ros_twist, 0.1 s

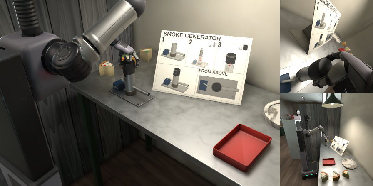R 450 -50 1017, 0 1 -100, 36 -93 -1, 65, tips 13 0 105, 20 78 106, 5 78 105, -8 34 55. Base. Camera -402 -821 1563, 65 55 -52, 62 -79 -5

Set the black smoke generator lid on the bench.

twist: {linear: {x: 0.000, y: 0.001, z: -0.007}, angular: {x: -0.02, y: 0.00, z: -1.94}}
gripper: {position: 0.065}
thumb: {thumb_x: 0.000, thumb_y: 0.000, thumb_z: 0.000}
index: {index_x: 0.000, index_y: 0.000, index_z: 0.000}
middle: {middle_x: 0.000, middle_y: 0.000, middle_z: 0.000}
ring: {ring_x: 0.000, ring_y: 0.000, ring_z: 0.000}
cmd_vel: {linear: {x: 0.000, y: 0.000}, angular: {z: 0.00}}
